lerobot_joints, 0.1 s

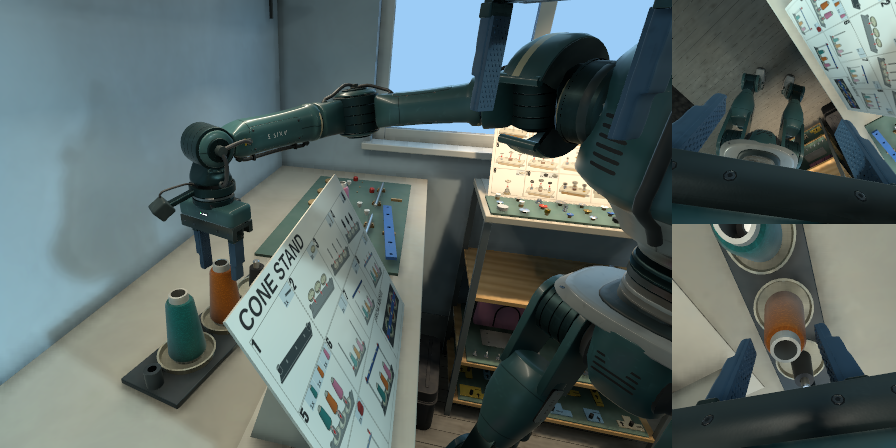R joints 74 53 -78 70 -100 86 -17, 538 -401 946, 0 -1 -100, 56 -83 1, 60. L joints 127 14 -89 93 -53 97 -98, 352 -9 1257, 0 0 -100, 0 -100 0, 110. Torso joints 455. Base. Camera 635 187 1295, -43 -80 -42, -89 46 3
{"right_j1.pos": 73.7, "right_j2.pos": 53.0, "right_j3.pos": -77.5, "right_j4.pos": 70.1, "right_j5.pos": -99.5, "right_j6.pos": 86.3, "right_j7.pos": -17.4, "right_grip.pos": 54, "left_j1.pos": 127.0, "left_j2.pos": 13.5, "left_j3.pos": -89.0, "left_j4.pos": 92.6, "left_j5.pos": -53.3, "left_j6.pos": 97.3, "left_j7.pos": -98.2, "left_grip.pos": 100, "t1.pos": 455.2, "forward.pos": 0.0, "left.pos": 0.0, "turn_left.pos": 0.0}

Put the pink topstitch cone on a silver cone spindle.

{"right_j1.pos": 74.8, "right_j2.pos": 59.4, "right_j3.pos": -76.4, "right_j4.pos": 76.7, "right_j5.pos": -98.1, "right_j6.pos": 88.9, "right_j7.pos": -17.4, "right_grip.pos": 58, "left_j1.pos": 127.1, "left_j2.pos": 13.4, "left_j3.pos": -89.0, "left_j4.pos": 92.5, "left_j5.pos": -53.3, "left_j6.pos": 97.3, "left_j7.pos": -98.1, "left_grip.pos": 100, "t1.pos": 455.2, "forward.pos": 0.1, "left.pos": 0.2, "turn_left.pos": 0.0}
